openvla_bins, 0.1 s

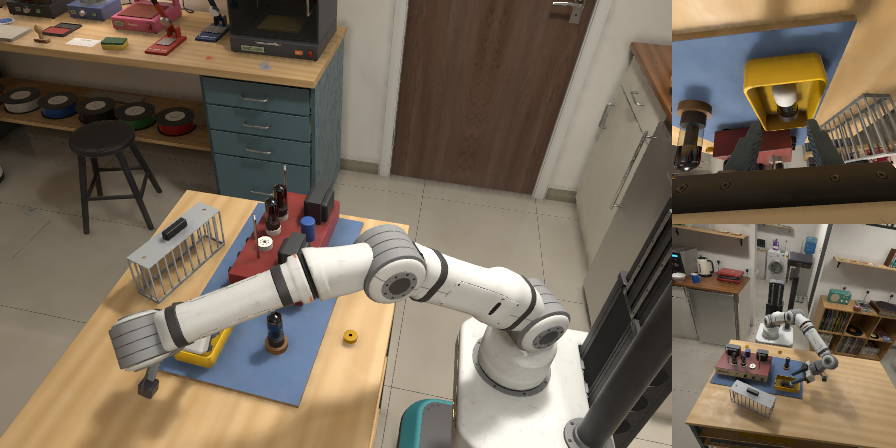R -248 185 947, 12 9 99, -97 -21 14, 50. Base. Camera 1698, 2 -76 -65

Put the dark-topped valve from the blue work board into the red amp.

134 126 126 122 127 140 115 128 128 128
